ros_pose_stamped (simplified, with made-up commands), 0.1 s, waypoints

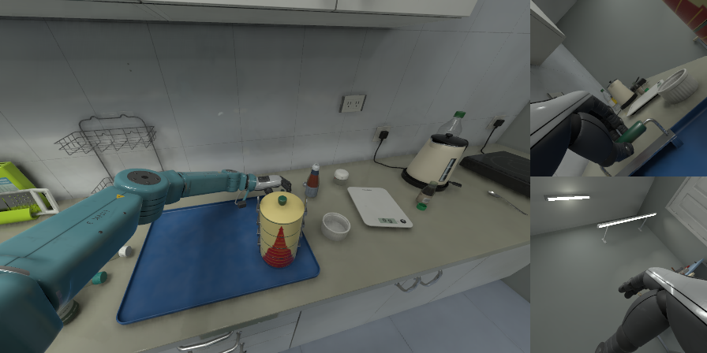R 311 -437 1048, 81 -58 6, -55 -74 39, 96, tips 15 -12 123, 21 106 124, 4 106 125. L 670 117 912, 30 -51 -81, -41 70 -59, 12, tips 16 -33 124, 22 -61 125, 4 -61 125. Base. Head 18 35. Camera 155 27 1371, 78 25 -58, 31 -95 0
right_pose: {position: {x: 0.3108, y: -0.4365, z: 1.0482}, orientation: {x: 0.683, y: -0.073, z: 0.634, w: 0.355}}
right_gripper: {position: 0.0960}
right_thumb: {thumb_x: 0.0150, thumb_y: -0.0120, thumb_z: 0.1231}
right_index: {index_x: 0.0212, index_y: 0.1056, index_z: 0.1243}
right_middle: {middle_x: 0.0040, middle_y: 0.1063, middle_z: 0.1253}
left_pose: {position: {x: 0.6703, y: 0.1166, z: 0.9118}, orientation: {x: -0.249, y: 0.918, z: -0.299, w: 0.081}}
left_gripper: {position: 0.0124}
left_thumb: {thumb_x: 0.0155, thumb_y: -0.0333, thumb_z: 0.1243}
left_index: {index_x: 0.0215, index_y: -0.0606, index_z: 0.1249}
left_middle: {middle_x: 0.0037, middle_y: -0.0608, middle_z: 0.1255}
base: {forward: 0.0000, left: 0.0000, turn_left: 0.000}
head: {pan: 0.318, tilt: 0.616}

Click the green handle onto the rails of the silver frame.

right_pose: {position: {x: 0.3110, y: -0.4365, z: 1.0481}, orientation: {x: 0.683, y: -0.073, z: 0.634, w: 0.355}}
left_pose: {position: {x: 0.6701, y: 0.1174, z: 0.9781}, orientation: {x: -0.290, y: 0.906, z: -0.293, w: 0.094}}
left_gripper: {position: 0.0008}
left_thumb: {thumb_x: 0.0175, thumb_y: -0.0531, thumb_z: 0.1170}
left_index: {index_x: 0.0204, index_y: -0.0499, index_z: 0.1208}
left_middle: {middle_x: 0.0043, middle_y: -0.0537, middle_z: 0.1227}
base: {forward: 0.0002, left: 0.0000, turn_left: -0.001}
head: {pan: 0.309, tilt: 0.619}
